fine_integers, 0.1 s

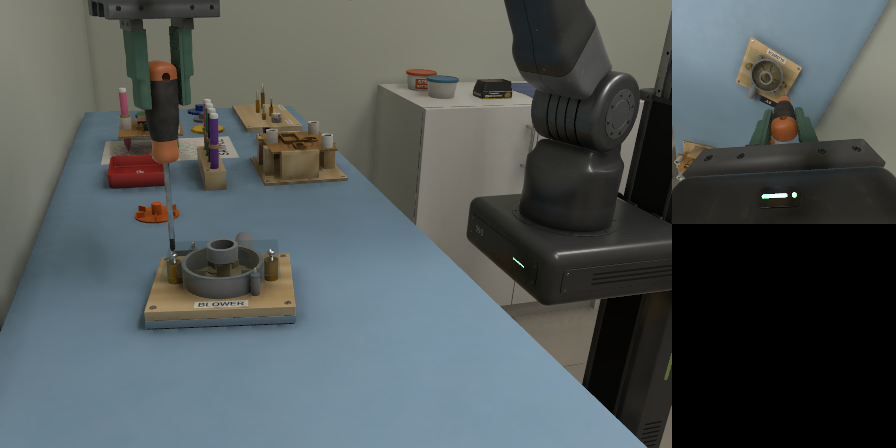R 682 163 1053, 1 -1 -100, 91 42 0, 31. Base. Camera 682 799 1172, -26 -89 -38, -96 27 3
68161,16333,105304,16810,26413,-62,3104,0,0,0

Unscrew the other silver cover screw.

68282,16414,104808,20432,23736,-105,2138,1,19,1
